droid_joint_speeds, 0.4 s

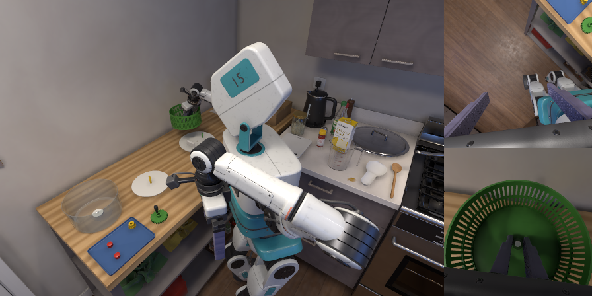R joints 115 121 -89 96 -113 89 22, 226 -758 147, 27 -37 -89, -79 -61 1, 23. L joints 1 130 42 117 -35 101 -132, 265 262 342, 0 0 -100, 0 -100 0, 128. Torso joints 376. Base. Camera 335 687 919, -19 -80 -57, -97 24 -2

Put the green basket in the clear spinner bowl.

[-0.03, -0.27, -0.08, 0.42, 0.09, 0.11, 0.52, 1.00, 0.00, 0.00, 0.00, 0.00, 0.00, 0.00, 0.00, 0.00, 0.000, 0.000, 0.000, 0.000]
